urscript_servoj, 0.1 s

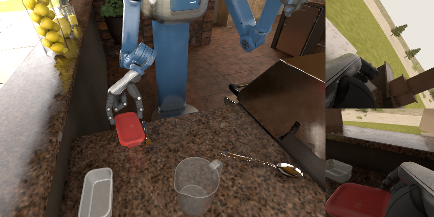R joints 4 14 -2 116 -26 -90 94, 684 -443 1008, 51 -2 -86, 6 -100 6, 61, tips 21 11 177, 22 124 178, 9 64 89, -14 61 80, -31 59 72. L joints 24 21 -3 131 51 -67 93, 686 101 1430, 23 -97 -4, -95 -23 19, 136, tips 21 15 175, 30 -148 177, 6 -149 178, -18 -150 173, -40 -147 146. Torso joints 578. Camera 1276 -420 1510, -76 17 -63, 26 97 -4
servoj([0.0665, 0.2517, -0.0351, 2.0256, -0.4582, -1.5724, 1.6387]) # right
rq_move(140) # right
set_thumb([0.021, 0.011, 0.177]) # right
set_index([0.022, 0.124, 0.178]) # right
set_middle([0.009, 0.064, 0.089]) # right
set_ring([-0.014, 0.061, 0.080]) # right
set_little([-0.031, 0.059, 0.072]) # right
servoj([0.4142, 0.3664, -0.0532, 2.2937, 0.8866, -1.1709, 1.6190]) # left
rq_move(0) # left
set_thumb([0.021, 0.015, 0.175]) # left
set_index([0.030, -0.148, 0.177]) # left
set_middle([0.006, -0.149, 0.178]) # left
set_ring([-0.018, -0.150, 0.173]) # left
set_little([-0.040, -0.147, 0.146]) # left
set_torso([0.578])

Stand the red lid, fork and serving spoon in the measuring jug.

servoj([0.1405, 0.3015, -0.1133, 2.0051, -0.4644, -1.5999, 1.5420]) # right
rq_move(169) # right
set_thumb([0.022, 0.038, 0.175]) # right
set_index([0.024, 0.098, 0.177]) # right
set_ring([-0.015, 0.061, 0.080]) # right
servoj([0.4129, 0.3663, -0.0529, 2.2938, 0.8873, -1.1699, 1.6179]) # left
